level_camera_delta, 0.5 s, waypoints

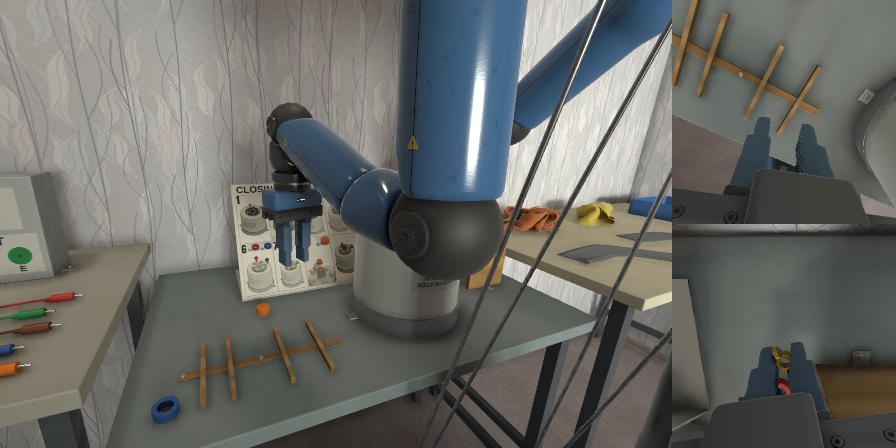R 229 302 1000, -6 99 10, 84 0 54, 14. L -72 210 529, 0 100 0, 76 0 65, 26. Base. Camera 394, 1 27 96, 100 -2 0

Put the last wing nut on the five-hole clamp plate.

R500403500500500500493 L500404500 B500500500
